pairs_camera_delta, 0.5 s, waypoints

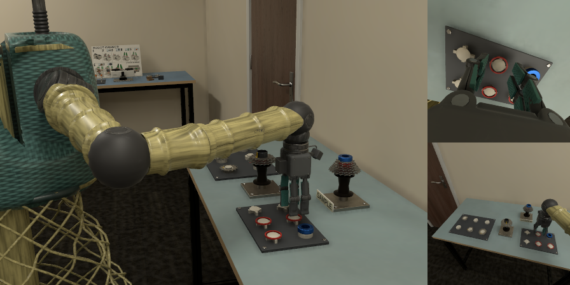R 211 161 1222, 3 96 29, 22 28 -93, 51. Base. Camera 564, -3 -96 -28

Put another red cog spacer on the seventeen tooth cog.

position x=+1 y=+8 z=-1 rotation rx=+0.1 ry=+0.0 rz=+0.0 | base forward=+0 left=+0 turn_left=+0.0
